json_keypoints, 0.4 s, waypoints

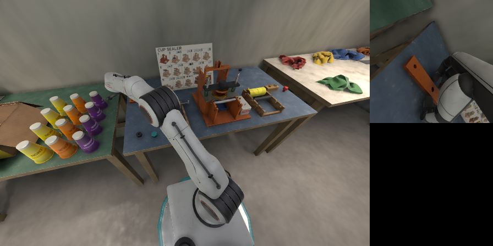R 782 232 2, -1 -47 -88, 100 -2 0, 27, tips 23 33 154, 23 100 156, 9 62 105, -14 57 94, -30 55 84. Base. Head -15 50. Camera 16 138 587, 62 -17 -77, -26 -97 0
{"arm": {"points": [783.3, 288.9, 107.6, 759.1, 232.8, 1.7, 805.9, 231.9, 1.8], "thumb": [23.5, 32.7, 154.4], "index": [23.5, 99.8, 156.0], "middle": [8.7, 61.7, 105.2], "ring": [-14.0, 57.0, 93.5], "little": [-30.2, 55.3, 84.4]}, "base": [0.0, 0.0, 0.000], "head": [-0.261, 0.874]}

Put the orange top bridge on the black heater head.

{"arm": {"points": [783.9, 287.7, 107.2, 762.4, 231.3, 1.5, 802.9, 230.5, 1.5], "thumb": [23.9, 35.3, 154.4], "index": [24.2, 92.9, 156.3], "middle": [8.7, 61.7, 105.3], "ring": [-14.1, 57.7, 93.5], "little": [-30.4, 55.3, 84.2]}, "base": [0.2, 0.1, 0.000], "head": [-0.259, 0.873]}
